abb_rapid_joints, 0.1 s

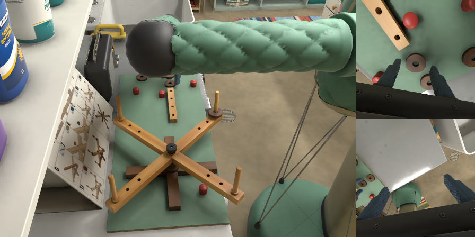R joints 110 59 -106 110 -81 88 -131, 733 -334 270, 0 0 -100, 0 -100 0, 110. L joints 95 25 -112 109 87 -69 146, 678 -18 40, -1 0 -100, 89 -45 -1, 59. Torso joints 705. Camera 399 1017 769, 17 -73 -66, -97 -24 1
T_ROB_R: MoveAbsJ [109.7,58.6,-105.8,109.6,-80.5,87.5,-130.6], vmax, fine, tool0;
T_ROB_R: g_MoveTo 110.0;
T_ROB_L: MoveAbsJ [94.9,25.2,-112.5,108.6,87.5,-69.2,146.4], vmax, fine, tool0;
T_ROB_L: g_MoveTo 58.8;
Set_torso [704.6];

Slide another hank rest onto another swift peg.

T_ROB_L: MoveAbsJ [94.0,25.0,-112.8,108.2,86.4,-68.7,146.5], vmax, fine, tool0;
